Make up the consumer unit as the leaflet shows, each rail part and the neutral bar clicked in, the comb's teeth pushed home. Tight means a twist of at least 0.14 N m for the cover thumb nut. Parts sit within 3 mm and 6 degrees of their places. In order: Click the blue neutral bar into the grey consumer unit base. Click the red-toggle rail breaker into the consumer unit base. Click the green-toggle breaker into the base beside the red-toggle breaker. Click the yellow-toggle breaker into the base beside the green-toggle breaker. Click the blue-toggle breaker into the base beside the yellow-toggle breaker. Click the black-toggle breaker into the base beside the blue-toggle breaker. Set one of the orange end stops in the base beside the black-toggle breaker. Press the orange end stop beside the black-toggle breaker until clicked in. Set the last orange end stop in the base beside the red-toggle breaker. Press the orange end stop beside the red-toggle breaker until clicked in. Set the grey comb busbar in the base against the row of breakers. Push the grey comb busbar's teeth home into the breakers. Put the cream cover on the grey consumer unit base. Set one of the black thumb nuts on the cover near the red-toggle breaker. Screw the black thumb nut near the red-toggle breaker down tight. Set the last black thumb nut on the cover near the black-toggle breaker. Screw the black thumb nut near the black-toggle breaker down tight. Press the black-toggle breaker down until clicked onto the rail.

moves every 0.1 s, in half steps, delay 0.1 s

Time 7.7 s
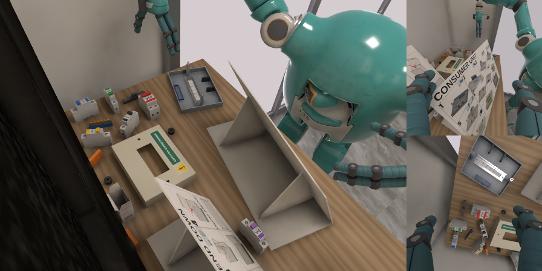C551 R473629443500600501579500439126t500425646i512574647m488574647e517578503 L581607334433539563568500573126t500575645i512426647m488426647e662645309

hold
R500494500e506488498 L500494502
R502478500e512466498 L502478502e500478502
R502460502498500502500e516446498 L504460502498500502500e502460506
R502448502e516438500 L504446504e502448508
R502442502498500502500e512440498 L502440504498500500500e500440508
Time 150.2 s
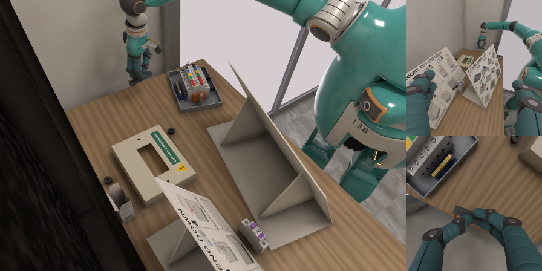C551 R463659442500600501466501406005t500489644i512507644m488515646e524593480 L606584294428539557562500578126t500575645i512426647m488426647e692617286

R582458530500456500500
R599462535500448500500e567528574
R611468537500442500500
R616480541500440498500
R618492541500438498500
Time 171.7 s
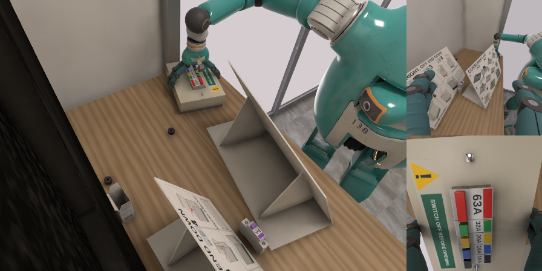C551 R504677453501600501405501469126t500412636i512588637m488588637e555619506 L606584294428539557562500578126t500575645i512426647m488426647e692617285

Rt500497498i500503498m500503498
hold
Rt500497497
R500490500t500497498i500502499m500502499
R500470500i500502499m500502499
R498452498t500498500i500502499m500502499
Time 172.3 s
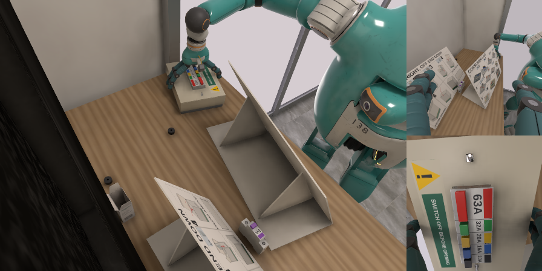C551 R504676453501600501405501469126t500407633i512591635m488591635e555618506 L606584294428539557562500578126t500575645i512426647m488426647e692617285

R499438496498498500500t500499500i500502499m500502499
R490442478496484497500t500506505i500492506m500492506
R475460450493466493500t500513509i500488508m500488508
R462476430492450490500t500513509i500490507m500489507
R462482423494440489500t500512508i500488508m500487508
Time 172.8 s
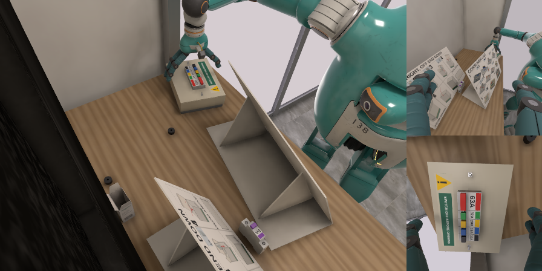C551 R502663448504600498410502457126t500410636i512588638m488588638e549613504 L607584294428539557562500578126t500575645i512426647m488426647e692617285

R467488427494436491500t500510506i500488506m500488506
R472496434493434495500t500510504i500487505m500489505
R477502441493434497500t500509502i500486502m500489502
R480506445490434498500t500507501i500488501m500487501
R483512450490434500500i500488500m500488500
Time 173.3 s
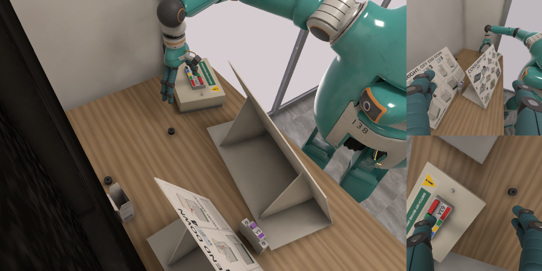C551 R493660429514599498451505413126t500427645i512570647m488571647e531606489 L606584294428539557562500578126t500575645i512426647m488426647e692617285

R485516450491434504500t500503500i500489500m500489500e470482466
R489518453491434506500t500509500i500489500m500489500e475482469
R490520455491434506500t500510500i500489500m500489500e479490470 Le498502500
R490522457492434509500t500510500i500489500m500489500e481500470 Le498500502
R490520457494434511500t500509500i500489500m500489500
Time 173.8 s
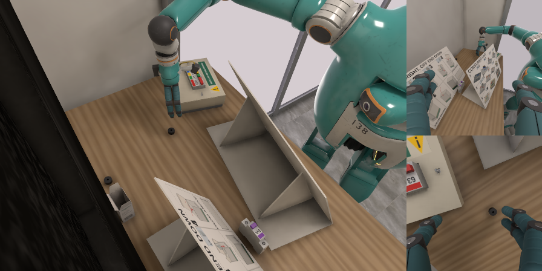C551 R489665415513599498512497401098t500438646i512553647m488553647e523602479 L606585294428539558562499578126t500575645i512426647m488426647e692617285

R493524460496436511500t500508500i500489500m500488500
R493522460497440514500t500509500i500488500m500488500
R494520466498450512500t500509500i500488500m500488500
R496514477500464510500t500510500i500494500m500490500
R498508487501478506500t500510500i500495500m500495500
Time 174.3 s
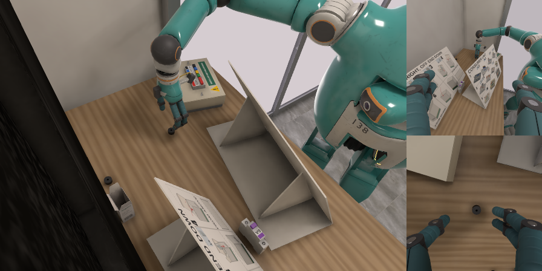C551 R487671405503600499565498424069t500450646i512536647m488537647e519604471 L606584294428539557562500578126t500575645i512426647m488426647e692617286

R499504494t500510500i500496500m500496500
Rt500511500
Rt500503499i500496499m500496499
Rt500515497i500487497m500487497
Rt500503499i500498499m500498499
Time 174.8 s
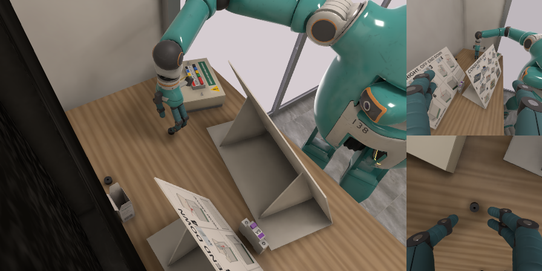C551 R487672403500600500572500431049t500464646i512530647m488530647e518605470 L606584294428539557562500578126t500575645i512426647m488426647e692617286

R502506502t500514497i500492498m500492498
R503520505500500502500t500498501i500506501m500507501
R501538504
R500550502
R500544500m500503501
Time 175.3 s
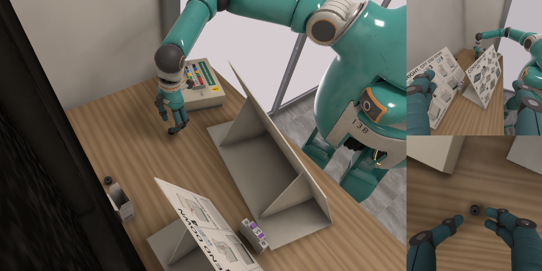C551 R487677404500600500572500431038t500472645i512527646m488527646e518607471 L607584294428539557562500578126t500575645i512426647m488426647e692617286

R500528500
R500512500
hold
R500500500
Rt500504500i500497500m500496500
Ri500496500m500495500
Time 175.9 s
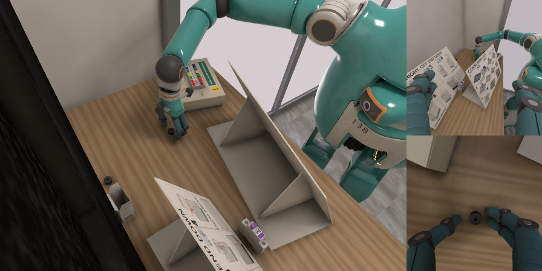C551 R487683404500600500572500431043t500469645i512529646m488530647e519611470 L606584294428539557562500578126t500575645i512426647m488426647e692617286

Rt500505500m500495500
Rt500504500i500496500m500495500
Rt500504500i500496500m500495500
Rt500504500m500495500
Rt500504500i500496500m500495500
